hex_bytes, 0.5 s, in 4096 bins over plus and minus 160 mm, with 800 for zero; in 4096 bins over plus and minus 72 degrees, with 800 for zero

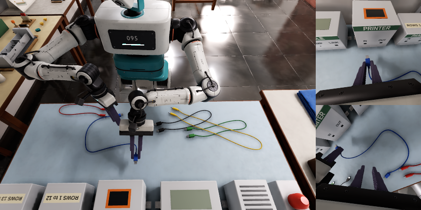R -198 652 367, 21 96 -20, -69 29 66, 30. L -102 688 216, -9 86 -50, -99 -13 -4, 16. Base. Camera 1544, -1 82 57, 100 1 0

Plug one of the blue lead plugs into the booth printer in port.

5A0BD493265B86AAC2C45962785A4B8807F0888FFF800800800
